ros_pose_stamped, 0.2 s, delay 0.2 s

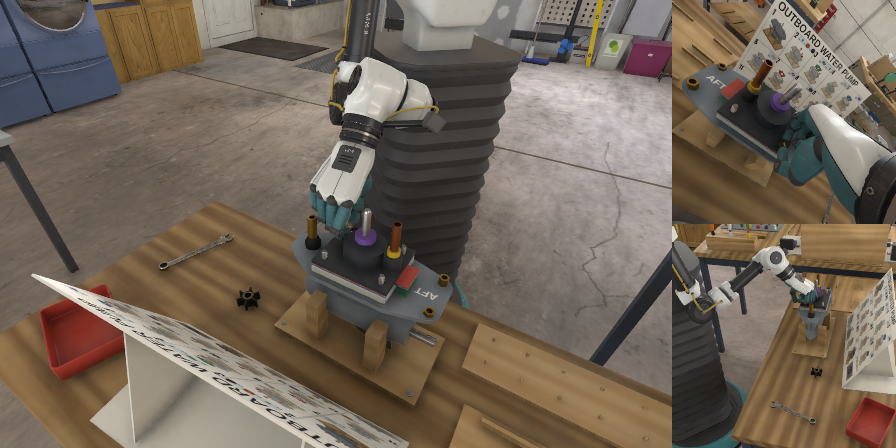R 444 -342 192, 0 0 -100, 76 -65 0, 2, tips 17 34 106, 18 60 108, 6 43 74, -10 40 66, -21 39 59. Base. Camera 890 -466 562, -77 18 -61, 22 98 1
pose: {position: {x: 0.4435, y: -0.3415, z: 0.1917}, orientation: {x: 0.909, y: 0.416, z: 0.001, w: 0.002}}
gripper: {position: 0.0024}
thumb: {thumb_x: 0.0172, thumb_y: 0.0340, thumb_z: 0.1063}
index: {index_x: 0.0181, index_y: 0.0596, index_z: 0.1081}
middle: {middle_x: 0.0064, middle_y: 0.0432, middle_z: 0.0741}
ring: {ring_x: -0.0102, ring_y: 0.0402, ring_z: 0.0658}
little: {little_x: -0.0212, little_y: 0.0390, little_z: 0.0592}
base: {forward: 0.0000, left: 0.0000, turn_left: 0.000}

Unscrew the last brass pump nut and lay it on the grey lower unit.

pose: {position: {x: 0.4435, y: -0.3416, z: 0.1918}, orientation: {x: 0.909, y: 0.416, z: 0.001, w: 0.002}}
gripper: {position: 0.0005}
thumb: {thumb_x: 0.0187, thumb_y: 0.0410, thumb_z: 0.1019}
index: {index_x: 0.0202, index_y: 0.0507, index_z: 0.1033}
middle: {middle_x: 0.0064, middle_y: 0.0432, middle_z: 0.0711}
ring: {ring_x: -0.0102, ring_y: 0.0402, ring_z: 0.0633}
little: {little_x: -0.0212, little_y: 0.0390, little_z: 0.0572}
